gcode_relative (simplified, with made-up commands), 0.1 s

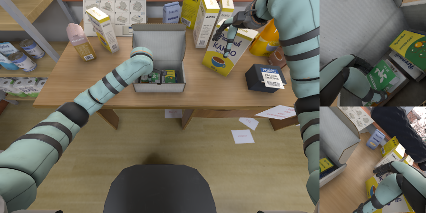R 587 -218 973, -6 10 -99, 99 10 -5, 81, tips 12 -12 103, 18 90 104, 4 90 105. L 607 49 793, 0 0 -100, -100 0 0, 47, tips 13 -9 105, 18 -69 105, 4 -69 105. Base. Head 0 48. Camera 193 -1 1250, 47 0 -88, 0 -100 0

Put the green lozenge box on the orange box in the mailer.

T1 G91 G1 X1.2 Y1.4 Z1.3 A0.6 B0.0 C0.0 S80.6
T2 G91 G1 X0.0 Y0.0 Z0.0 A0.0 B0.0 C0.0 S32.4
T2 M100 (thumb) 0.9 2.7 -0.3
T2 M100 (index) 0.7 -1.1 0.0
T2 M100 (middle) 0.1 -1.0 0.1
